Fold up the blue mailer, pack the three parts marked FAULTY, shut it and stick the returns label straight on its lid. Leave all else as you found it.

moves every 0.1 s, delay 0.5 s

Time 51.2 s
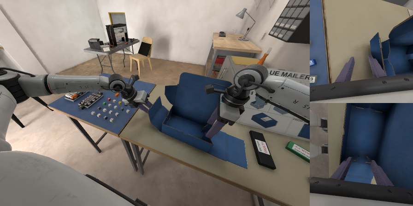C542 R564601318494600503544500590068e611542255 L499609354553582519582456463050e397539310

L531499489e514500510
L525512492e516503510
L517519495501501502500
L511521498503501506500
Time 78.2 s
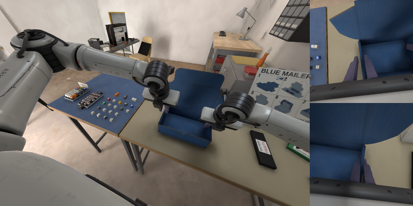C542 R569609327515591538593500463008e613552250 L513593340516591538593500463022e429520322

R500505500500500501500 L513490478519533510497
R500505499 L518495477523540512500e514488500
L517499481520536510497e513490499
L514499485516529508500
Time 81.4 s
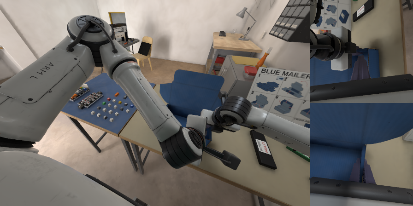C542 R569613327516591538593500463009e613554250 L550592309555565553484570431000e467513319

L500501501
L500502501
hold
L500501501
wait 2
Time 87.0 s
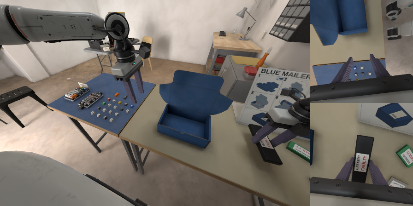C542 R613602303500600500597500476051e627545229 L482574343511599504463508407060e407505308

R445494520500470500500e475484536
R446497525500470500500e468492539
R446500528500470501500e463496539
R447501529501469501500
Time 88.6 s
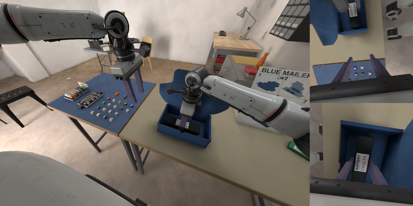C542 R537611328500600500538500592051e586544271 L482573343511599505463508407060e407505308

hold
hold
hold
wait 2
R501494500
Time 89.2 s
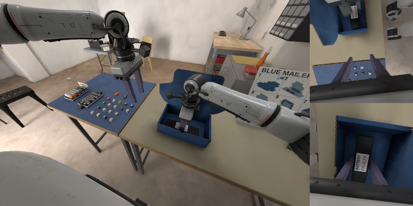C542 R537615328500600500538500592051e586547271 L482573343511599505463508407060e407505308

R501481500
R500467499
R501457498
R508457495
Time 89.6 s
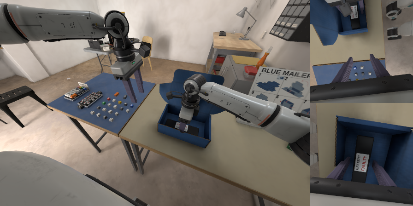C542 R537615328500600500538500592078e586547271 L482573343511599505463508407060e407505308

R518465490500501500500
R530478482500502500500
R541489476499502500500
R547497472499502500500
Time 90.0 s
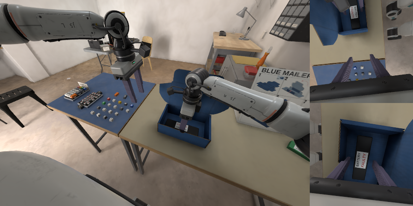C542 R537607328500600500538500592078e586543271 L482573343511599504463508407060e407505308

R549500471499503500500
R549501470499503500500
R549501470499503500500
R550500470499503500500
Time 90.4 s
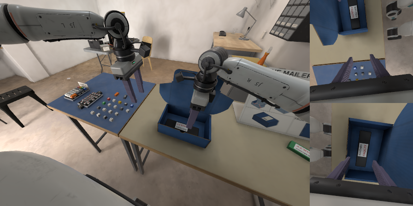C542 R543592325500600501539499592078e594535268 L482573343511599504463508407060e407505308

R550500470499503500500
R549500470499503500500
R549501471499503500500
R550501471
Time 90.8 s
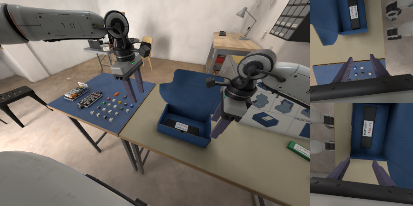C542 R566591311500600501543499590078e613536253 L482573343511599504463508407060e407505308

R550501471499502499500
R549503470499503499500
R549506470500503500500
R549509471500503500500
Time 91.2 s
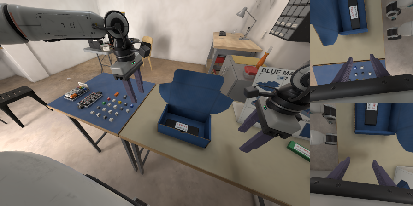C542 R588591298500600501547500588078e625538234 L482573343511599504463508407060e407505308

R548511472500503499500
R548512472499503499500e500497467
R548513471499503500500
R549514471500503500500
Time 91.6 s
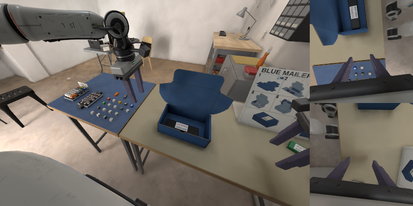C542 R610592285500600500550500586078e632538214 L482573343511599504463508407060e407505308

R549514471500503499500
R537509478
R517504490
hold
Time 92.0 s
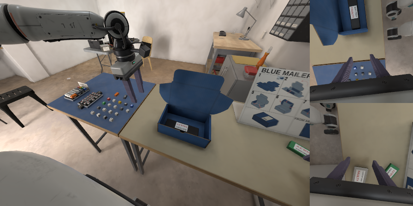C542 R631597272500600500554500584078e633539197 L482574343511599504463508407060e407505308

hold
hold
hold
R501511500500500500521
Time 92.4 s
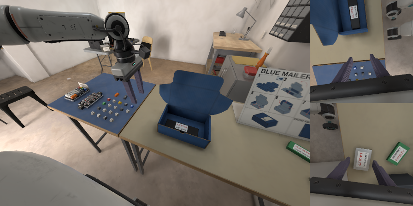C542 R649602261499600500557500582078e632539188 L482575343511599504463508407060e407506308

R502521500
R502524500
R501521501
R500519501
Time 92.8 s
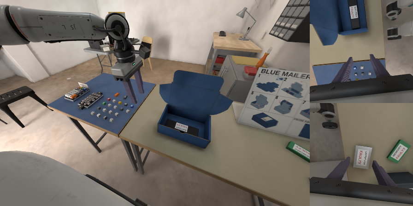C542 R652603260500600500557500582078e632539187 L482574343511599505463508407060e407506308

R500516500
R500509500
hold
R500500500
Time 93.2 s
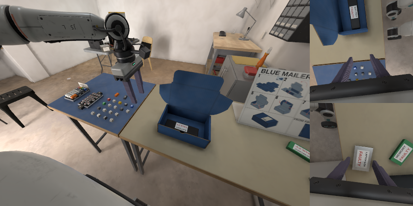C542 R652610260500600500557500582078e632540188 L482574343511599505463508407060e407505308

hold
R500500500500500500460
R500500500500500500460
R500500500500500500460
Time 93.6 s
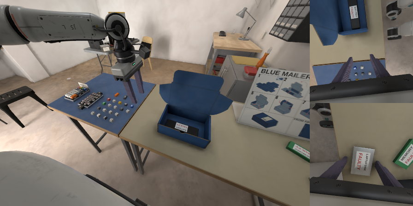C542 R652617260500600500557500582099e632541188 L482574343511599505463508407060e407505308

hold
R500500500500500500460
R500500500500500500490
R500498500500500500490
R499487500500500500490
R496475502
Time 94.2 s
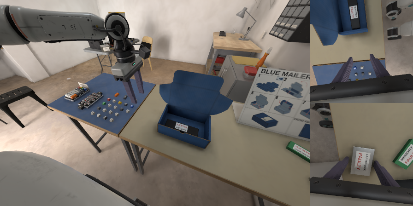C542 R652617260500600500557500582078e632541188 L482574343511599505463508407060e407506308

R486471508500499500500
R476472515
R464479523500498500500
R454486527500497500500e503498524
R450490529500497500500
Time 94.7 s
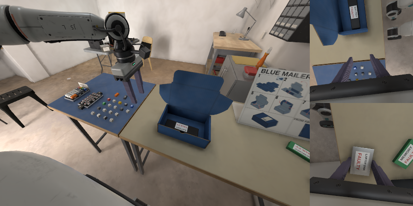C542 R652614260500600500557500582069e632541188 L482574343511599504463508407060e406505308

R449490530500497501500
R449491530500497501500
R449491531500497501500
R449491530500497501500
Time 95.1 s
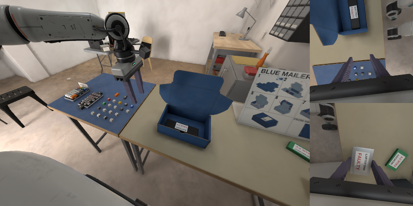C542 R642603266500600500556500583069e632540192 L482574343511599505463508407060e407505308

R449491530
R449491530500497500500
R449491530e484496546
R449493530501497500500e480494546
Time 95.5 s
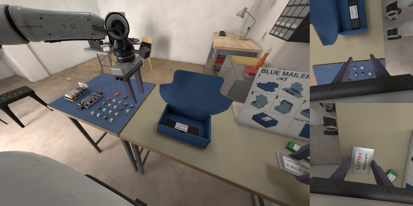C542 R620599279501600500552500585069e633540206 L482574343511599505463508407060e407505308

R449494530501497501500e477494544
R449496530501497501500e473497543
R449498530501497501500
R449500530501497500500
